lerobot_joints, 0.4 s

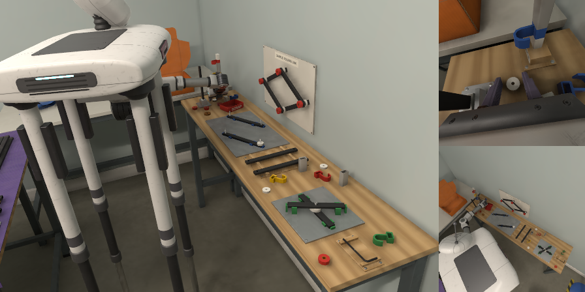R joints 1 84 96 72 143 86 -98, 892 -322 18, 72 23 -65, 32 -95 2, 42. Torso joints 554. Base. Camera -1047 -379 723, 88 3 -47, -2 -100 -9
{"j1.pos": 1.0, "j2.pos": 84.0, "j3.pos": 95.9, "j4.pos": 72.2, "j5.pos": 143.2, "j6.pos": 86.4, "j7.pos": -97.8, "grip.pos": 38, "t1.pos": 553.9, "forward.pos": 0.0, "left.pos": 0.0, "turn_left.pos": 0.0}

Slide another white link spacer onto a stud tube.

{"j1.pos": 0.9, "j2.pos": 83.9, "j3.pos": 95.9, "j4.pos": 72.1, "j5.pos": 143.2, "j6.pos": 86.2, "j7.pos": -97.8, "grip.pos": 2, "t1.pos": 553.9, "forward.pos": -0.1, "left.pos": 0.0, "turn_left.pos": 0.0}
